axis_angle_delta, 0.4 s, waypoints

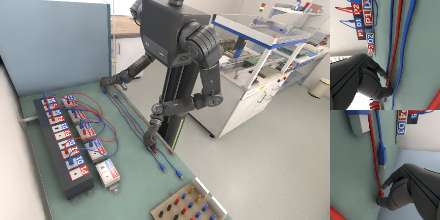R 212 -399 11, 4 -75 -66, 100 -1 6, 9, tips 12 24 104, 13 55 105, 5 36 62, -9 34 55, -18 32 50. L 215 220 10, 5 74 -67, -100 0 -7, 9, tips 10 -24 104, 13 -55 105, 6 -36 62, -8 -34 55, -18 -33 50. Base. Camera 611 612 743, -56 -53 -64, -77 61 18

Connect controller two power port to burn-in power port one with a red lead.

right position: 0.0 0.0 -0.1; gripper: 0.0; thumb: 0.1 0.6 0.0; index: 0.0 -0.9 0.0; middle: 0.0 0.0 0.0; ring: 0.0 0.0 0.0; little: 0.0 0.0 0.0
left position: 0.0 0.1 -0.1; rotation: -0.55 -0.58 -0.60 0.1; gripper: 0.0; thumb: 0.2 -0.7 0.0; index: 0.1 0.9 0.0; middle: 0.0 0.0 -0.1; ring: 0.0 0.0 0.0; little: 0.0 0.0 -0.1
base: 0.0 0.0 0.0
